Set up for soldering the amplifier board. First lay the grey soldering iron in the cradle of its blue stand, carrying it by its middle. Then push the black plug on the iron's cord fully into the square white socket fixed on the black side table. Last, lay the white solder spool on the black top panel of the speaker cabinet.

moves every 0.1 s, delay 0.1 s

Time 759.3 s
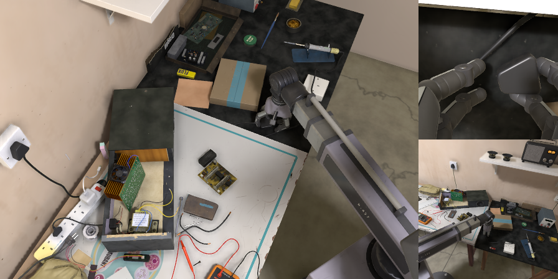C558 R550820471500600500405500533048t518490646i518554646m482530646r482490646e561759448

Ri499493500m503507502
Ri498496499m504511502
Ri497496499m504511502
Ri496495500m503509502
hold
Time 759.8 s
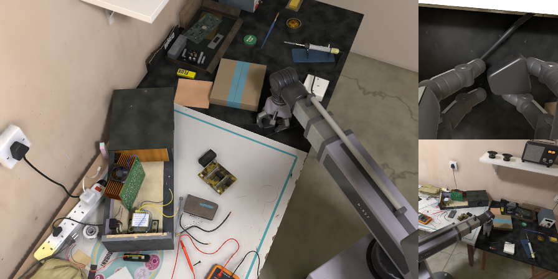C558 R550820471500600500405500533040t518490646i518546647m482524647r482490646e561759448

hold
Rt500514493i500496500m500497499r500511494
Ri500481499m500490498
Rm500487497
Rt500511494m500486497
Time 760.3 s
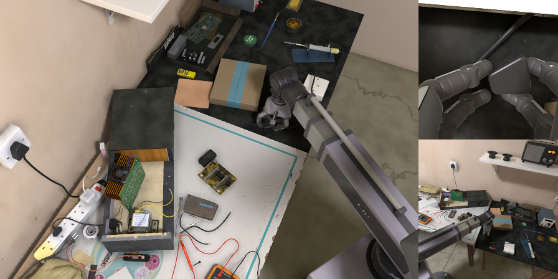C558 R550820471500600500405500533032t518498643i518545647m482522647r482498642e561759448

Rt500514492i500485498m500488496
Rm500491497
Rm500497498
hold
hold
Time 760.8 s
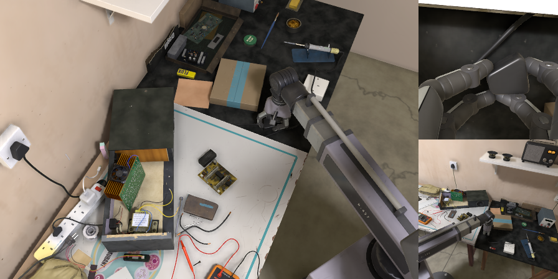C558 R550820471500600500405500533030t519498643i518544647m482514645r482500641e561759448

R502500507
R503500515
R505500521
R506500523
R505500520
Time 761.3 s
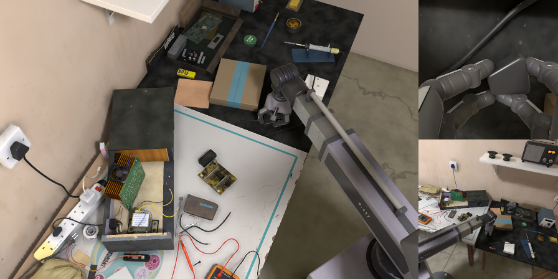C558 R551820476500600500405500532029t519499642i518544647m482515645r482500641e562759453

R503500514
hold
R501500502
hold
R500500500
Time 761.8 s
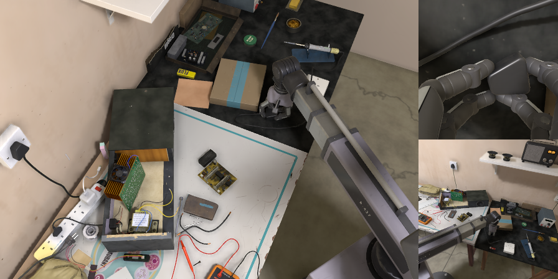C558 R553820482500600500405500532029t519499642i518544647m482515645r482500641e563759460

hold
R500499500
R500494500e500495501
R500487500e500487501
R500479500e500481501
R500475500e500478501
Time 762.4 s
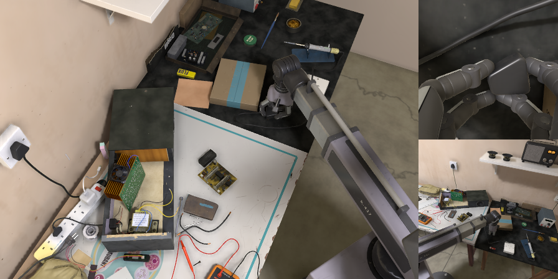C558 R553818483500600500405500533029t519499642i518544647m482515645r482500641e563756460

R500476500e500477501
R500481500e500481501
R500491500
hold
hold
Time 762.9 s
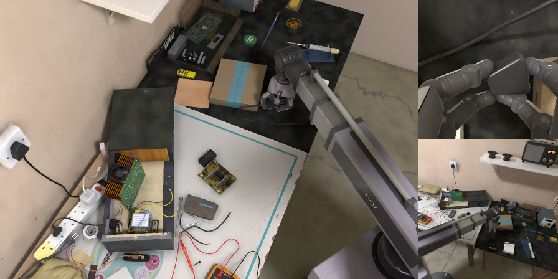C558 R553808483500600500405500533029t519499642i518544647m482515645r482500641e563746460

hold
hold
R501500503500503501500
R502500506501507502500
R504500510502510502500
R505500513503512502500
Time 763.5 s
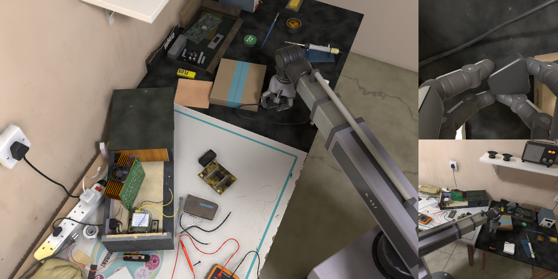C558 R553808484499600501407499537029t519499642i518544647m482515645r482500641e564746460

R505500515503514503500
R506500516503516503500
R508500517504517503500
R508499517504516503500
R509499518504516503500
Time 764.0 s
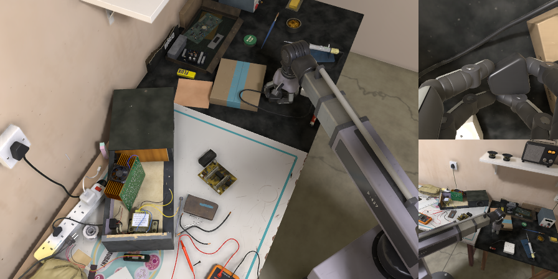C558 R556808492495600507421492561029t519499642i518544647m482515645r482500641e568747464

R509499518503516503500
R510499519503516503500
R511498519504516502500
R513498520504516502500
R515498521504516502500
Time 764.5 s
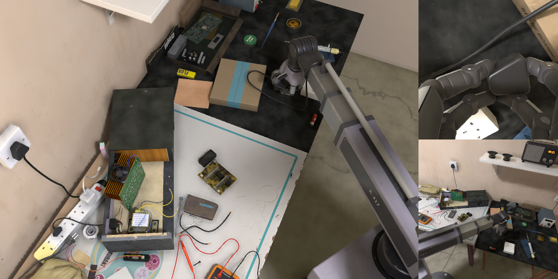C558 R562807503493599516444483581029t519499642i518544647m482515645r482500641e574747469

R520498524504515502500
R523498524503514501500
R524499520502509499500
R522500515502504498500
R519500509501500498500
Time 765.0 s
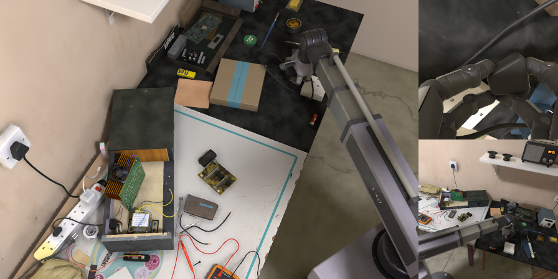C558 R572806515496597522466478591029t519499642i518544647m482515645r482500641e581746477

R514500505500498498500
R507500502
hold
hold
hold
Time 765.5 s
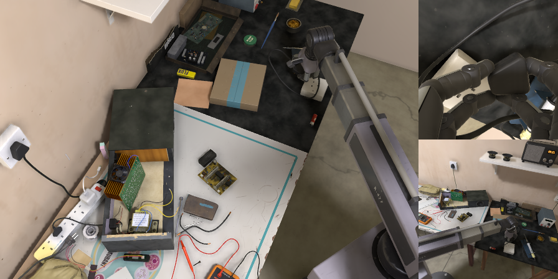C558 R579806518499597523465478591029t519499642i518544647m482515645r482500641e585746479

hold
R505501501499498500500
R511501501498495499500
R517501500497490498500
R520501498496487498500
R522502496495484498500
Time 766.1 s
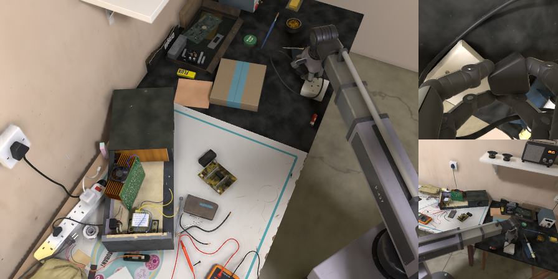C558 R583807518498598520458481589029t519499642i518544647m482515645r482500641e589747481

R520502495494483499500
R519502493494482500500
R517501493494483500500
R514501493495485501500
R510501494496488501500
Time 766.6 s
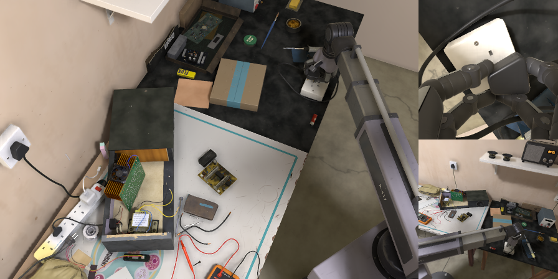C558 R594808514495599509432490572029t519499642i518544647m482515645r482500641e600746484

R507500495497491501500
R504500497498494501500
R502500498
R501500499500499500500
hold
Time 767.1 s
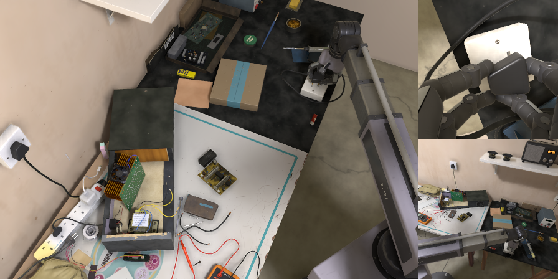C558 R597808512492600503422492562029t519499642i518544647m482515645r482500641e604746485

hold
hold
hold
R500500501
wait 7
R499501500
R499502500
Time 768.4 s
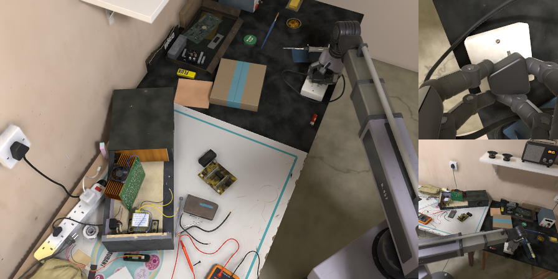C558 R597808512493600503422492562029t519499642i518544647m482515645r482500641e604746485

R500502500
R501502500
R500503500
R500504500
R500504500
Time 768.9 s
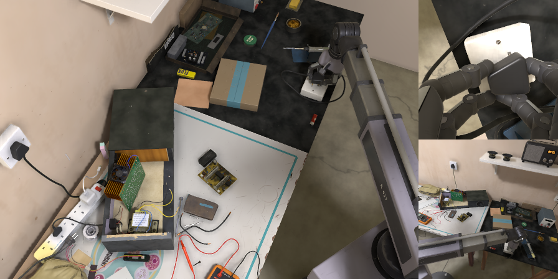C558 R597809512493600503422492562029t519499642i518544647m482515645r482500641e604748485

R500504500
R500505500
R500505500
R500505500
R500505500
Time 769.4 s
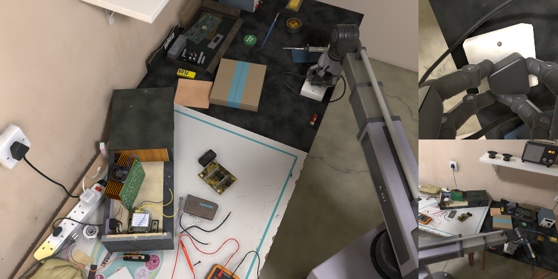C558 R597811512493600503422492562029t519499642i518544647m482515645r482500641e604750485

R500505500
R500505500
R500505500
R500505501
R500504501
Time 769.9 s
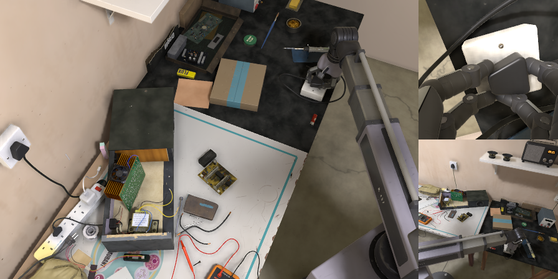C558 R597814512493600503422492562029t519499642i518544647m482515645r482500641e604753485

R500504500
R500505500
R500501501500500500500e500500500
Rm500508504
Rm500510504
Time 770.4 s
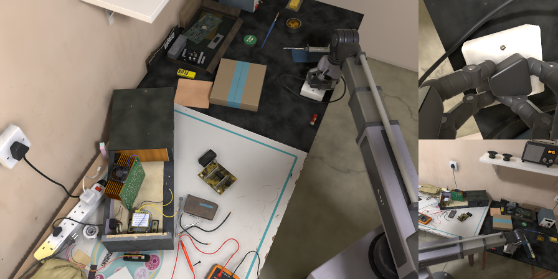C558 R597815512491600504422490562029t519501641i518545647m482515644r482500641e605754485

Rm500513504
Rm500516504
Rt500497502i500499500m500516502r500495504
Rt500493504i500501500m500514502
Rt500491504m500519503
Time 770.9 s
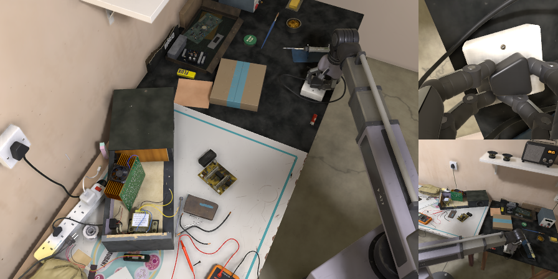C558 R597815512492600504422491562030t519500642i518546647m482517646r482499641e605754485

Rt500492503m500519503
Rt500498500m500519502
Rt500502499i500499499m500519502
Rt500505497m500519501
Rt500507497m500519501
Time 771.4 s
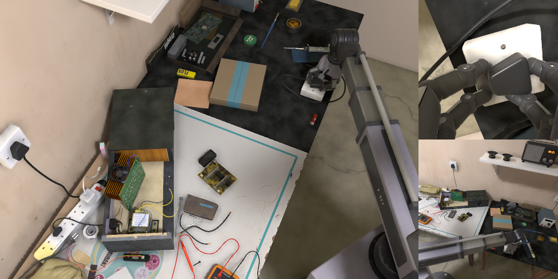C558 R597815512492600504422491562036t519494644i518546646m482528646r482496644e604754485

hold
hold
Rt500498501i500499501m500514500
R498500502t500497502i500498502m500520500r500498501
Rt500496502i500497502r500497501
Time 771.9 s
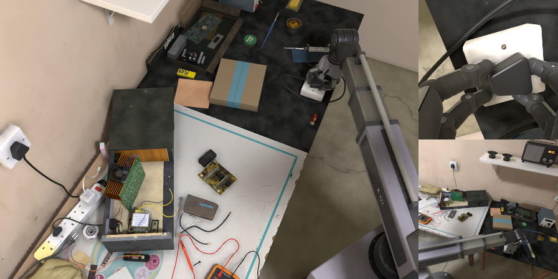C558 R597815512492600504422491561033t519498643i518546646m482540647r482496644e604754485

Ri500498502m500520497r500496501
Rt499500500m500514498
Rt500502499i500501500m500505500
Ri500502499m500498502r500499502
Rt501504498i500504498r500500502
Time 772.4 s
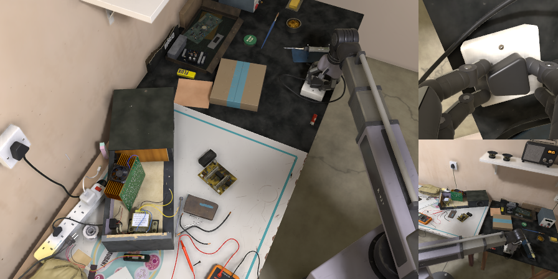C558 R597815512491600504422491561033t519496644i518544647m482562646r482495644e604754485

Rt500505498i500505498m500497501r500500502
Rt500505497i500505498r500500502
Rr500499502
Rr500497502
Rt499500500i500503501r500495502
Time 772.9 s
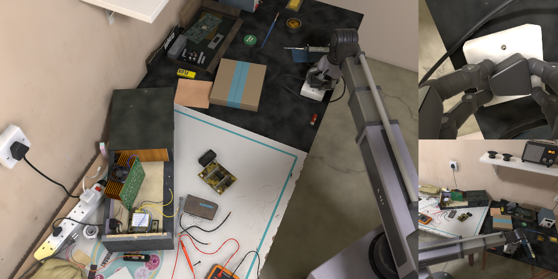C558 R597815512493600504422492561031t519500642i518547645m482558647r482498644e604754485

R499500502500498501500
R498500502500497501500
R498500501500495501500t500498501i500499501r500498500
R498500501499493501500r500498500
R498500501499493500500t501497502i500498501
R499500500500494500500t501498501i500499500
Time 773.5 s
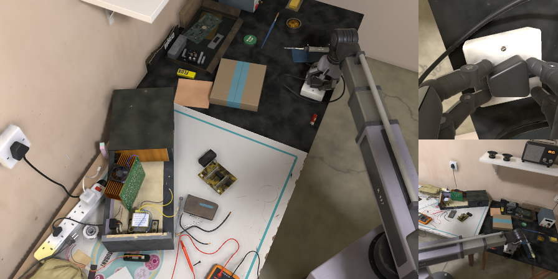C558 R597815512492600503418491556033t519497643i518546647m482558647r482496644e604754485

R499500500500496500500t501500501r500499502
R500500500500498500500t500502499
Rr500500502
Rt499501499r500501501
Ri500500499
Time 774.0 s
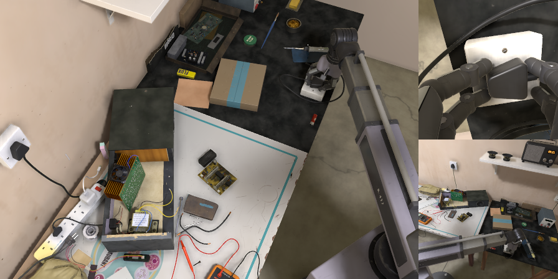C558 R596815512492600503414492551033t519498643i518546647m482558647r482496645e604754485

Ri500499499
Rr500498501
Rr500496501
Rr500495500
R500499500i500499501r500494500
R500494500e500494500
R500487500r500499500e500487500
R500482500i500500499r500503500e500482500
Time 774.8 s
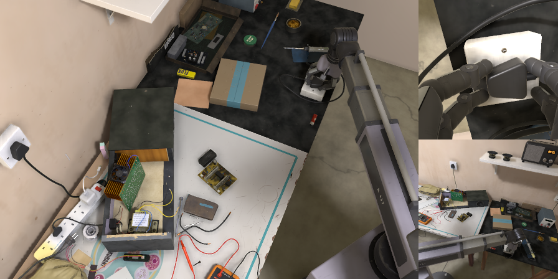C558 R596814512492600503414492551032t519497643i518546647m482558647r482492644e604753485

R500484500i500500499e500484500
R500492500t500499501i500501500r500503500
Rt500498502
Rt500497502m500501499
hold
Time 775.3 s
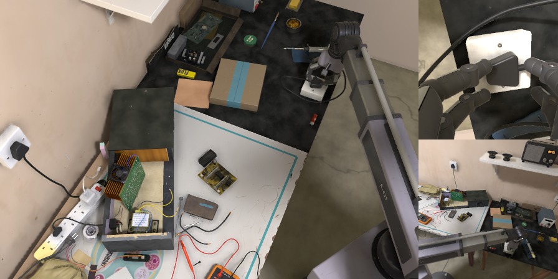C558 R596809512492600503414492551034t519496644i518546646m482558647r482495644e604747486

hold
R498499497
R494499494
R490500491
R488501489
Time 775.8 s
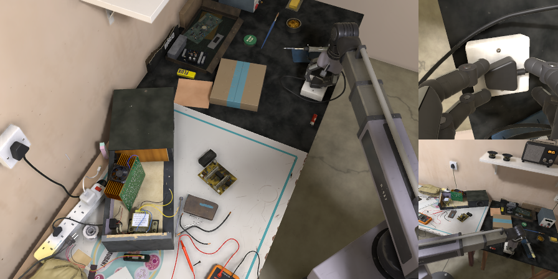C558 R594808510492600503414492551036t519495645i518547647m482559646r482495644e603747484

R487500487
R485500486
R484500485
R485500485
R485500485
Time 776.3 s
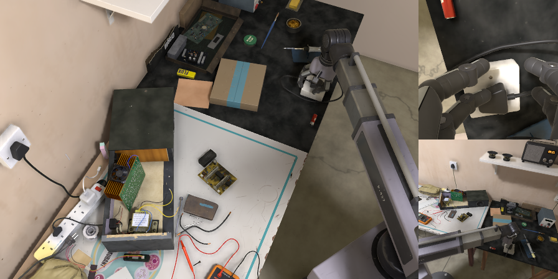C558 R587809503492600503414492551036t519494645i518547647m482559646r482495644e596747477

R485500486
R485500486
R485500486
R488500488
R490500490
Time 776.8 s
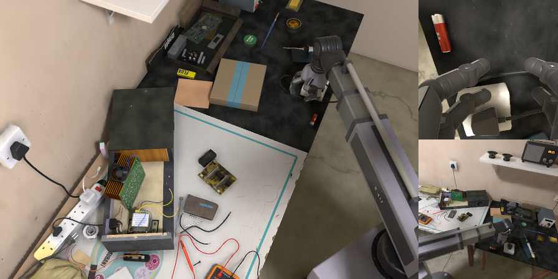C558 R579809495492600503414492551036t519494645i518547647m482559646r482495644e590747470

R492500492
R495500495
R498500498
hold
hold
R498500498
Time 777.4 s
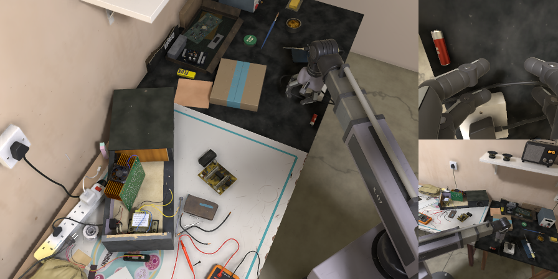C558 R576809492492600503414492551036t519494645i518547647m482559646r482495644e587747466

R496500495
R493500492
R492500491
R490500490
R490500489
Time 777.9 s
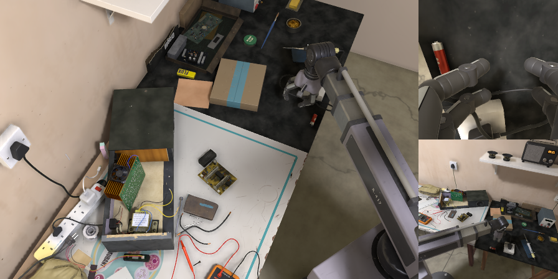C558 R573809489492600503414492551036t519494645i518547647m482559646r482495644e585747463

R490500488
R489500488
R490500489
R490500489
R490500489
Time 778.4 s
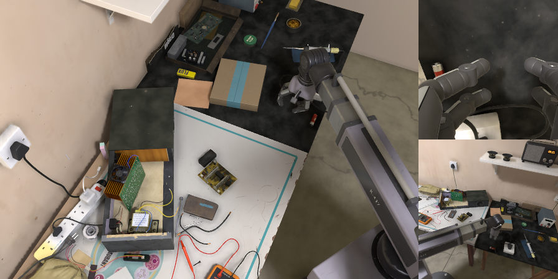C558 R567809482492600503414492551036t519494645i518547647m482559646r482495644e580747457

R489500489
R491500490
R493500492
R495500494
R496500496
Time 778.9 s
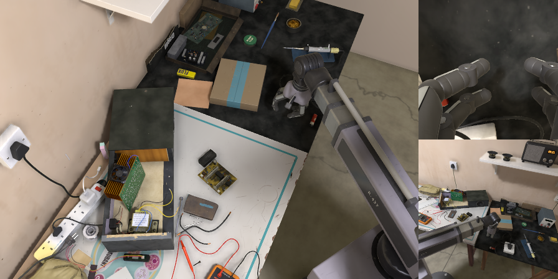C558 R562809477492600503414492551036t519494645i518547647m482559646r482495644e576747452

hold
hold
hold
R500498500
R500494500e500494500
R500488500e500488500
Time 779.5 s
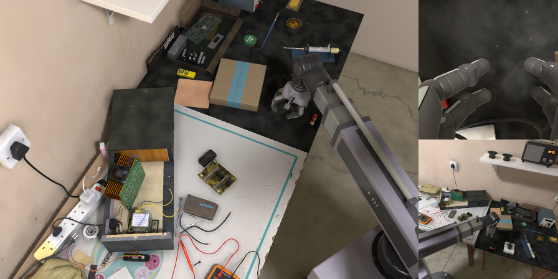C558 R562808476492600503414492551036t519494645i518547647m482559646r482495644e575747451

R500481500e500482499
R500475500e500479499
R500470500e501477499
R500471500e501478499
R500472500e500478499
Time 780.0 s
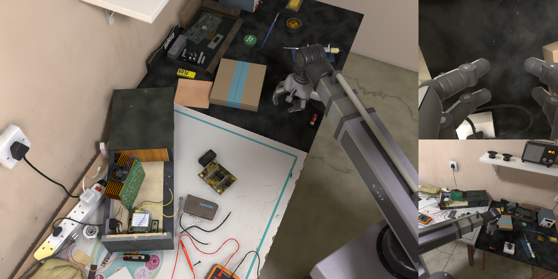C558 R562797476491600503414491551036t519494645i518547647m482559646r482495644e576737451

R500471500e500478500
R500471500e500478499
R500473500e500479500
R500472500e500478500
R500471500e500478500
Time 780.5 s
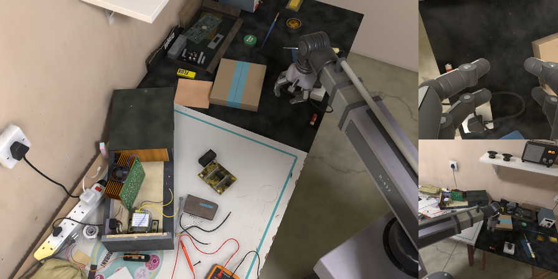C558 R562785476491600503414491551036t519494645i518547647m482559646r482495644e576725451

R500472500e500478500
R500472500e500478500
R500474500e500478500
R500480500e499479500
R500488500e499488500
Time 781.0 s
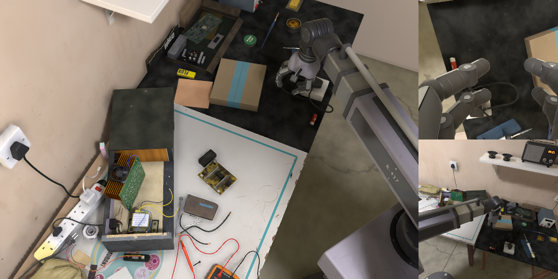C558 R562772476492600503414491551036t519494645i518547647m482559646r482495644e576712451

hold
hold
R491500495501497500500t499489501i500498500m500497500r500486502
R481500488502493500500t499484501i500492500m500491500r500483502
R470500481503490500500i500488500m500487500
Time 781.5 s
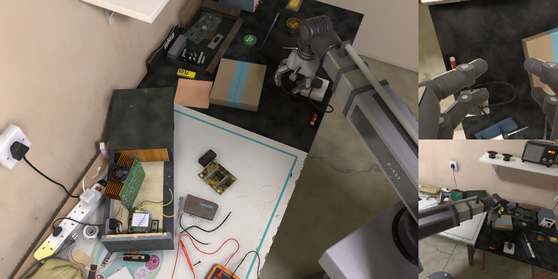C558 R559770475492600503413491548041t518488646i518546647m482558646r482489645e574709450

R463499477505488500500i500488500m500487501
R457498473507485501500i500488500m500487500
R455498472509484502500i500488500m500488500
R455497472510484503500i500489500m500488500
R455496471510485504500i500495500m500488500
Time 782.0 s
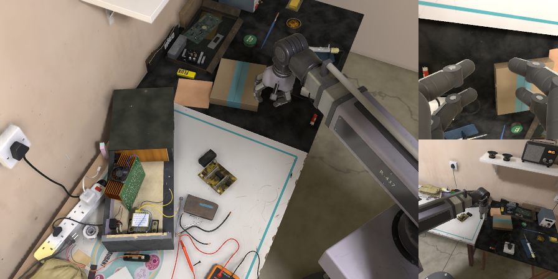C558 R537770462489598514404486522033t518478646i518527647m482538646r482479646e559709434

R458495472510485504500i500496500m500488500
R457494471510484504500m500499500r500501500
R456494471508484504500t500506498i500489497m500494498r500509497
R455494471507484504500t500499500i500499500m500498500r500499500
R455496471505484503500m500496500r500497501
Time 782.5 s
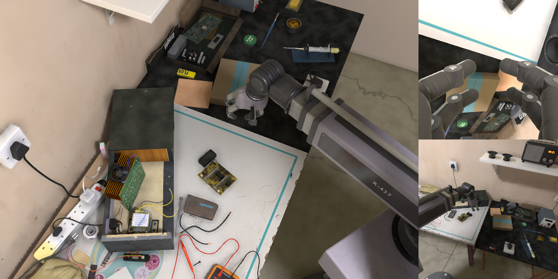C558 R513767446476594526403478491021t518481645i518518646m482527646r482483645e546709414

R454497470504483501500t500497501m500497501
R453498470503483500500m500497501
R454499470502484499500i500501500
R455500470502484499500i500501500m500498500
R455500469502483498500
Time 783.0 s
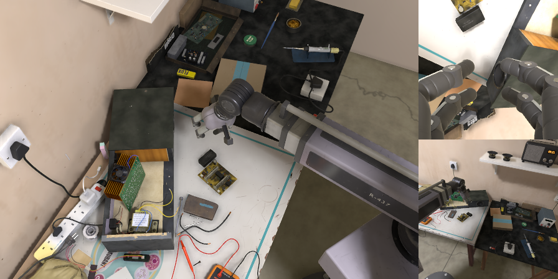C558 R488766429469592524411480460027t518478646i518521647m482523647r482478647e530709401

R454500469502483498500
R454500469502483499500
R454500468502483499500
R454500468503483499500
R456500469503484499500
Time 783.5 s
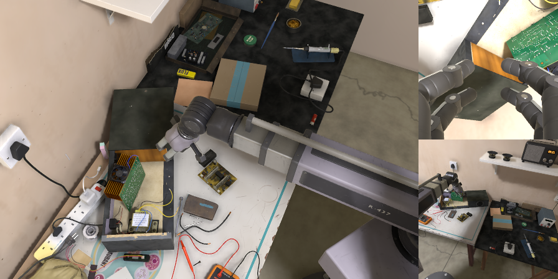C558 R463766412465592518427485433028t518478646i518522647m482522647r482478647e509709391

R455500467503483498500
R455502467502483496500
R456503468502483495500
R456504469501484492500
R458506470501485490500
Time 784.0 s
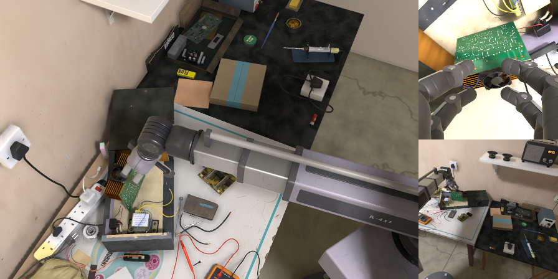C558 R439767394467594512451494413028t518478646i518522647m482522647r482478647e485709380

R459506471501485489500
R461506471501485489500
R461504471501485488500
R461503471501486488500
R461502471500486489500
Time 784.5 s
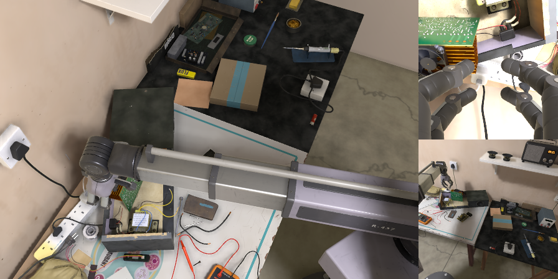C558 R418770378486599508477504403028t518478646i518522647m482522647r482478647e454709370

R461502470500485490500
R465501472501486492500
R470500476501488494500
R479500483500491497500
R486500489500494499500
